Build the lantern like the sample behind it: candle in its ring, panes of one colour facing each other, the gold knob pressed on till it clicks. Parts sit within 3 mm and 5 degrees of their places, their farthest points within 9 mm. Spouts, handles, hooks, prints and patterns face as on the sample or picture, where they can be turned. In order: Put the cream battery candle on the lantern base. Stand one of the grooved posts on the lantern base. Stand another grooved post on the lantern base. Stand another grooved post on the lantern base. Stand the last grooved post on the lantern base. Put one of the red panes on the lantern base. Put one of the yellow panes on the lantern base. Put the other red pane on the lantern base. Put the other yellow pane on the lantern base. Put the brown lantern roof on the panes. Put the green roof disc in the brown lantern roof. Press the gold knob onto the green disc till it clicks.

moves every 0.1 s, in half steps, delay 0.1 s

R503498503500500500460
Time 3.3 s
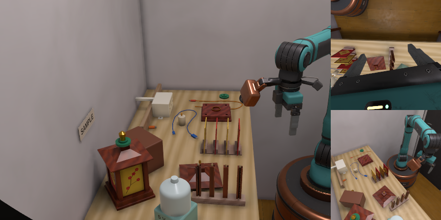C527 R587655515500600500510500401110

R496500514500500500460
R485506532500500500460
R469514559500500500467
R453522586
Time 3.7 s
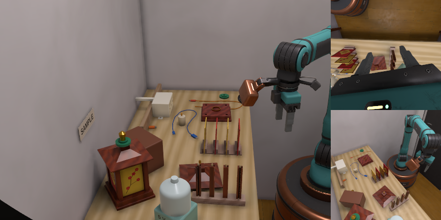C527 R586656517500600500510500401070

R442528607
R436532615
R434536619
R433534620
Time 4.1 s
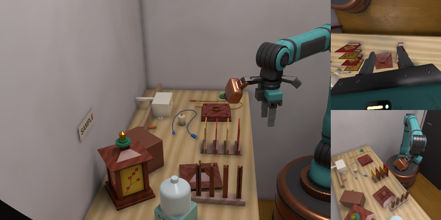C527 R576661534500600500510500401055

R432536623
R432536623
R432534623
R434534622
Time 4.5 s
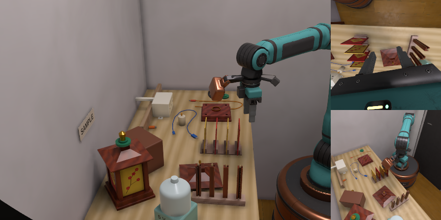C527 R564668554501600500510500401055

R431534622
R431536622
R431534622
R431534622
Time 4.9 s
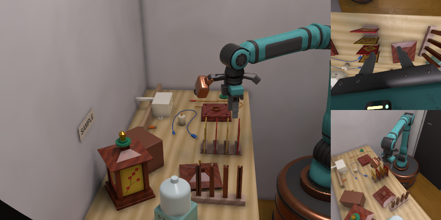C527 R553674574500600500510500401055

R434534622
R431536622
R431536622
R431536622
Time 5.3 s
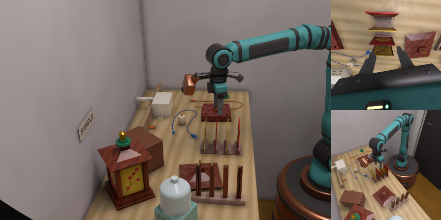C527 R543679591500600500510500401055

R433536620
R433536620
R433536620
R433536620
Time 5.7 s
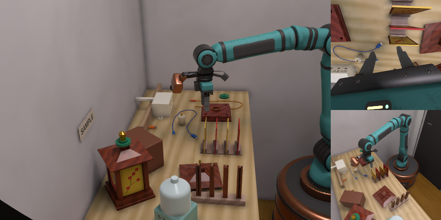C527 R530686613500600500510500401055

R431536619
R431534619
R433538617
R434544616
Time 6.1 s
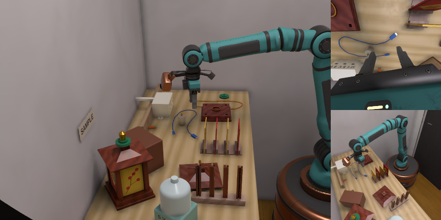C527 R518693633500600500510500401055

R441552605
R449560590500500500500
R464560566
R479556540
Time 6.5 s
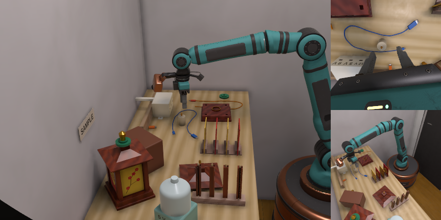C527 R508702650501600499510499401055

R492540518
R498522507
R501506502
hold
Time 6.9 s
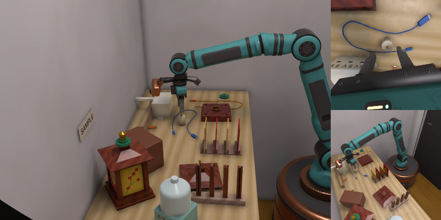C527 R506709654500600500510500401055

hold
hold
hold
R503496497
R503494497
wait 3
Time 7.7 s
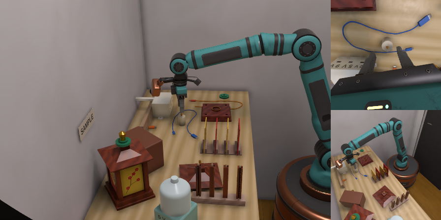C527 R506708654500600500510500401055

R503500497
R505516496
R505532493
R505546493
R502552496
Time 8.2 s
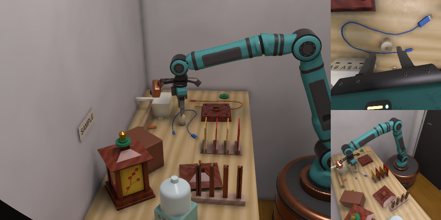C527 R507711654500600500510500401055

R503554497
R502552499
R502544499
R502534499
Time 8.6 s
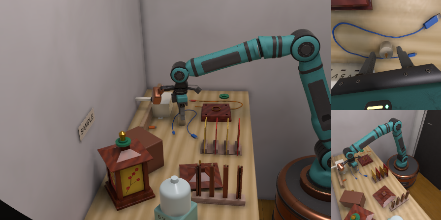C527 R507720653500600500510500401055

R502518499
hold
hold
R502498499501500502460
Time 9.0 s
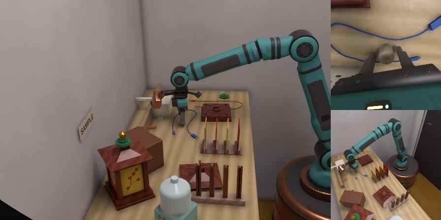C527 R507724653500600500510500401055

R502498499501500502460
R503498500500500500460
R503498500500500500490
R503498500500500500490
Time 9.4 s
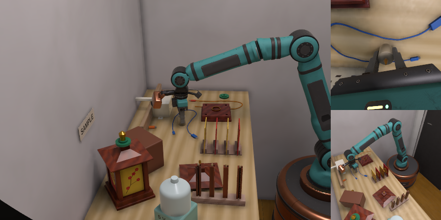C527 R507724653500600500510500401034

R502498499500500500490
hold
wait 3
R506478500
R511460504
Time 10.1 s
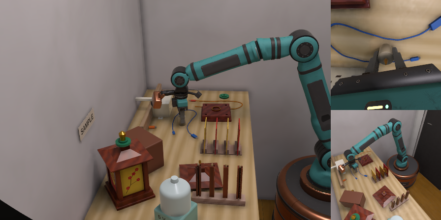C527 R507724653500600500510500401034

R533438514
R558430526
R585434540
R603446548
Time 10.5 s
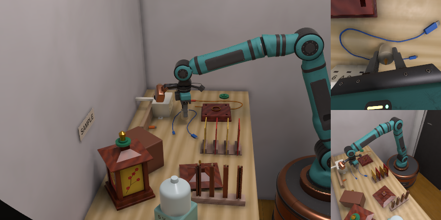C527 R512715656500600500510500401034

R614462551
R618474553
R620480555
R618486553
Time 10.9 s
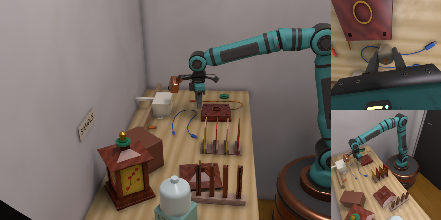C527 R531709665500600500510500401034

R607494550
R592504542
R566516530
R546522519
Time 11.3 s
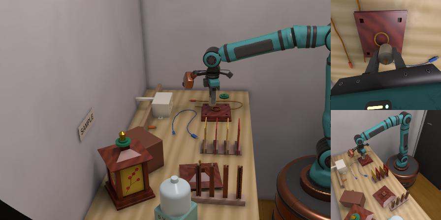C527 R548709673500600500510500401034

R524518509
hold
R504502499
hold
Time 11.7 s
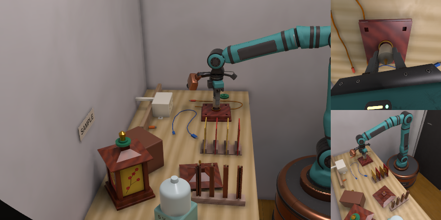C527 R552712674500600500510500401034

R502498499
hold
R502500499
R502506499
R502512499
R500514500
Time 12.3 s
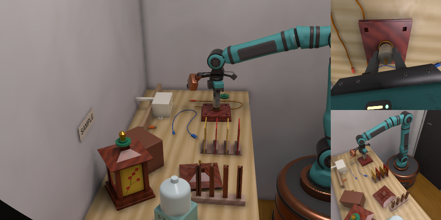C527 R552713674500600500510500401034

R502516499
R503518500
R503514500
R503508500
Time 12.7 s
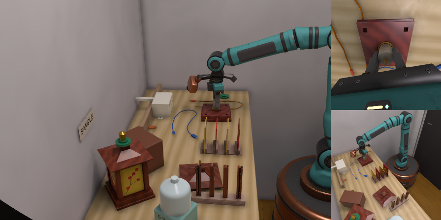C527 R552716674500600500510500401034

hold
hold
R502498499502500499522
R502496499
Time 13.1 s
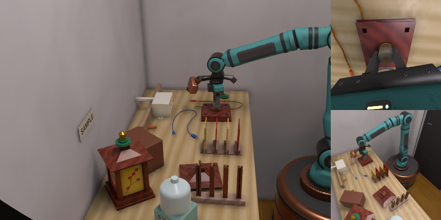C527 R552717675500600500510500401034

R502492499
R503484497
R503468497
R503446497
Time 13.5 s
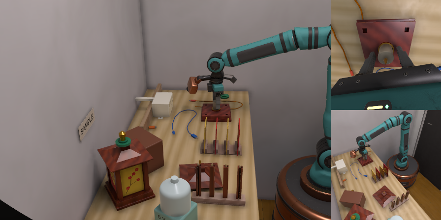C527 R552716675501600501510500401056

R502416496
R501392486498502501476
R499390456
R495400422500504500500
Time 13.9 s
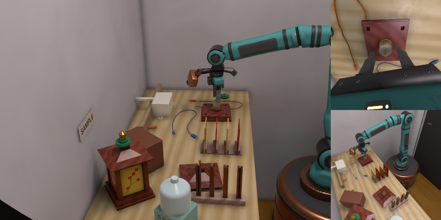C527 R552705674501600500510500400051

R493422389500504500500
R490442370500506500500
R492460361500506500500
R491470356499506498500
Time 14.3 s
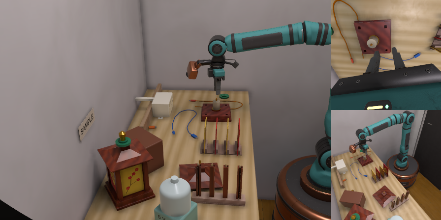C527 R550691659500600501508501400032

R491474356499506498500
R491476356497506500500
R491478356498506501500
R491478356498506501500
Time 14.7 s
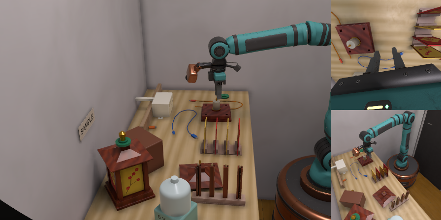C527 R549686635501600501504501400032

R491478356498506501500
R490478355498506501500
R490476355498506501500
R491476356499508498500
